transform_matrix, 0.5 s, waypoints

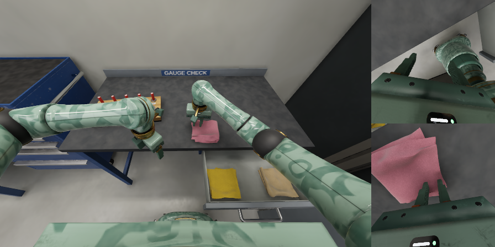R 544 -61 836, 0 1 -100, 10 99 1, 22. L 372 129 897, -1 0 -100, -65 -76 1, 80. Base. Head 0 52. Camera 150 0 1343, 62 0 -79, 0 -100 0
right matrix: -0.995 0.104 -0.004 0.544 0.104 0.995 0.007 -0.061 0.004 0.006 -1.000 0.836; gripper: 0.022
left matrix: 0.761 -0.649 -0.006 0.372 -0.649 -0.761 -0.002 0.129 -0.004 0.005 -1.000 0.897; gripper: 0.080
base: 0.000 0.000 0.000
head: -0.001 0.906

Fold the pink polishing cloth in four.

right matrix: -0.992 0.130 -0.004 0.548 0.130 0.992 0.007 -0.065 0.005 0.006 -1.000 0.835
left matrix: 0.761 -0.649 -0.007 0.373 -0.649 -0.761 -0.002 0.129 -0.004 0.005 -1.000 0.897
